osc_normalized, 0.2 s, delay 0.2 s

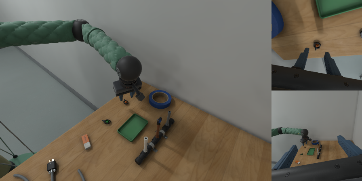R 790 -361 1221, 38 92 -7, 92 -37 8, 110. L 801 231 883, -15 32 -93, -89 -46 -2, 42. Camera 892 -254 1337, -7 76 -65, 100 8 -2

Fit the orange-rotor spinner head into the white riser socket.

[-0.001, -0.002, 0.000, 0.000, 0.000, -0.001, -1.00, -0.003, 0.004, -0.001, 0.000, 0.000, -0.001, 0.23]
